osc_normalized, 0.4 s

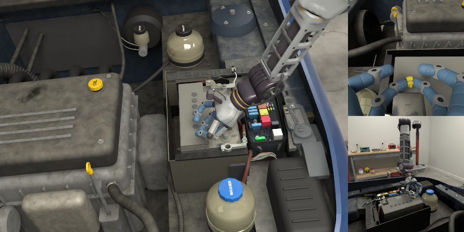R 906 -228 28, 74 0 -68, 0 -100 0, 38, tips 18 -27 131, 18 27 131, -18 18 148, -18 -3 145. Camera 923 535 889, 5 -70 -72, -99 4 -11

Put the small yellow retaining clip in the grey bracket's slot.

[-0.059, -0.017, 0.089, 0.000, 0.000, 0.000, 0.40, 0.000, 0.000, 0.000, 0.000, 0.000, 0.000, 0.000, 0.000, 0.000, 0.000, -0.027, 0.005]
